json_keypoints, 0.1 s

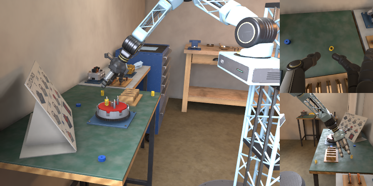R 746 -304 938, 49 -23 -84, -41 -91 1, 36, tips 0 -30 176, 30 122 159, 0 28 178, -30 122 159. Base. Camera 664 1191 1353, -7 -95 -30, -100 6 3
{"arm": {"points": [686.8, -276.3, 1038.4, 757.5, -278.5, 937.5, 734.4, -329.1, 937.8], "thumb": [0.0, -30.4, 176.1], "index": [30.3, 122.5, 159.0], "middle": [0.0, 28.4, 178.4], "ring": [-30.3, 122.4, 159.1]}, "base": [0.0, 0.0, 0.000]}

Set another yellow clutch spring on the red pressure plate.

{"arm": {"points": [687.7, -298.3, 1026.5, 759.6, -301.8, 926.4, 735.5, -352.3, 926.5], "thumb": [0.0, -30.8, 176.2], "index": [30.3, 125.8, 155.7], "middle": [0.0, 28.4, 178.7], "ring": [-30.3, 125.6, 155.9]}}
